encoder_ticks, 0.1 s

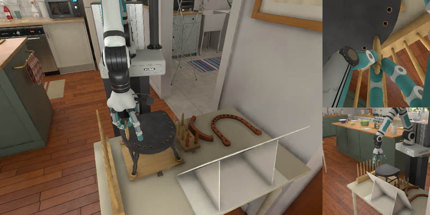R joints -2 17 126 -1 36 79, 477 11 231, 0 -1 -100, 23 -97 1, 6, tips 0 -9 146, 88 -29 145, 7 10 146, -7 10 145, -88 -29 145. Torso joints 712. Base. Camera 996 66 662, -81 12 -58, 15 99 0
2029,2244,3483,2041,2462,2948,6,0,-9,146,88,-29,145,7,10,146,-7,10,145,-88,-29,145,712,0,0,2048

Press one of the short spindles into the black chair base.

2029,2257,3483,2041,2447,2948,0,0,8,134,89,-29,145,-4,-4,135,4,-4,134,-89,-29,145,712,0,0,2048
